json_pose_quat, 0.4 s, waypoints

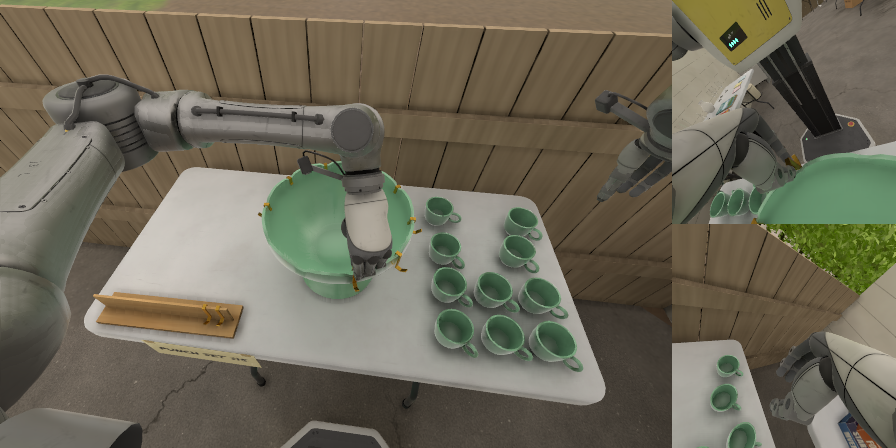R 583 -434 347, 2 2 -100, 63 -78 0, 34, tips 14 25 134, 25 76 136, 6 76 136, -11 77 131. L 418 3 258, 0 0 -100, 95 30 0, 1, tips 16 -37 134, 17 -60 136, 7 -48 68, -11 -46 60. Base. Head 7 50. Camera 132 7 728, 63 8 -77, 12 -99 0
{"right": {"position": [0.583, -0.434, 0.347], "rotation": [0.004, -0.942, -0.335, -0.011], "gripper": 0.034, "thumb": [0.014, 0.025, 0.134], "index": [0.025, 0.076, 0.136], "middle": [0.006, 0.076, 0.136], "ring": [-0.011, 0.077, 0.131]}, "left": {"position": [0.418, 0.003, 0.258], "rotation": [0.001, -0.591, -0.807, 0.000], "gripper": 0.001, "thumb": [0.016, -0.037, 0.134], "index": [0.017, -0.060, 0.136], "middle": [0.007, -0.048, 0.068], "ring": [-0.011, -0.046, 0.060]}, "base": [0.000, 0.000, 0.000], "head": [0.119, 0.878]}

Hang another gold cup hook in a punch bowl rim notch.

{"right": {"thumb": [0.015, 0.025, 0.134], "index": [0.025, 0.076, 0.135]}, "left": {"position": [0.422, 0.004, 0.241], "rotation": [-0.002, -0.585, -0.811, -0.005], "gripper": 0.000, "thumb": [0.017, -0.049, 0.131], "index": [0.019, -0.049, 0.131]}}
